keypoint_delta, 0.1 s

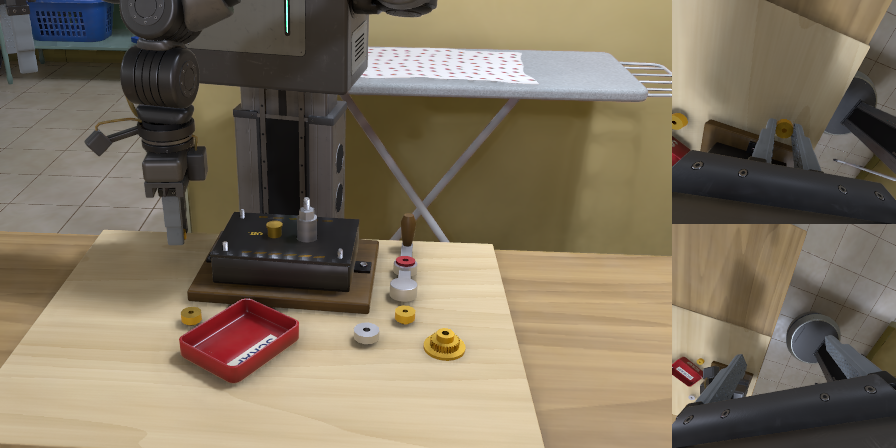R -418 253 1002, 0 100 -1, -48 1 87, 110. L -207 461 896, 1 100 1, -4 -1 100, 23. Base. Camera 1390, 0 45 89, 100 -1 0

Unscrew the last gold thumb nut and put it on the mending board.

R500500499 L497521501501500475496499520 B500500500
